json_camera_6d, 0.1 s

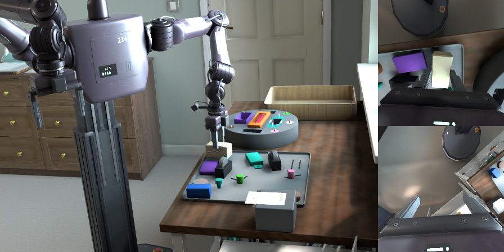R -345 -24 1309, 9 94 33, 81 -26 53, 110. L 116 67 1911, 9 94 33, 47 -33 82, 46. Base. Camera 778, -9 -94 -33
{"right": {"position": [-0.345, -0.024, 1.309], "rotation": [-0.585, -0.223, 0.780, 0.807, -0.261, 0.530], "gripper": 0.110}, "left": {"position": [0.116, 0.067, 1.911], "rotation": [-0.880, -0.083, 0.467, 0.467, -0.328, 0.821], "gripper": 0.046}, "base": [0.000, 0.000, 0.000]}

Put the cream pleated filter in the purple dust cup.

{"right": {"position": [-0.345, -0.025, 1.309], "rotation": [-0.585, -0.222, 0.780, 0.807, -0.261, 0.530], "gripper": 0.110}, "left": {"position": [0.118, 0.025, 1.912], "rotation": [-0.841, -0.110, 0.530, 0.535, -0.320, 0.782], "gripper": 0.036}, "base": [0.000, 0.000, 0.000]}
